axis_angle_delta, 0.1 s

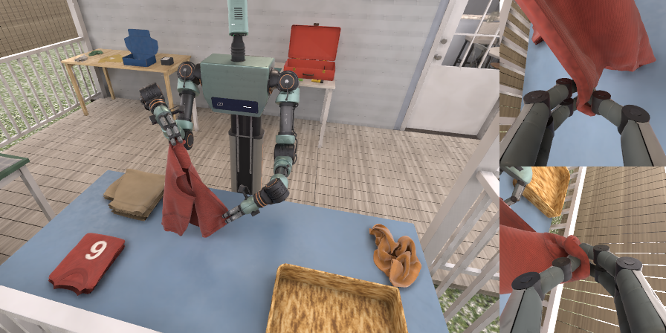R 583 -73 1291, 63 67 -39, 37 18 91, 0, tips 0 -10 144, 12 2 146, -12 4 147. L 597 99 974, 19 -77 -61, -85 18 -49, 0, tips 0 7 145, 12 -3 147, -12 -1 147. Base. Camera 1285 346 1761, -78 -18 -59, -23 97 1

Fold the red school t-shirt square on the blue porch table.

right position: 0.7 -0.4 -0.1; rotation: 0.21 0.38 -0.90 2.2; thumb: 0.0 3.1 -2.0; index: 0.0 -2.6 -1.6; middle: 0.0 -2.6 -1.6
left position: 0.1 1.7 1.2; rotation: 0.68 -0.72 -0.16 7.3; thumb: 0.0 -3.2 -2.2; index: 0.0 2.6 -1.7; middle: 0.0 2.7 -1.7
base: 0.0 0.0 0.0
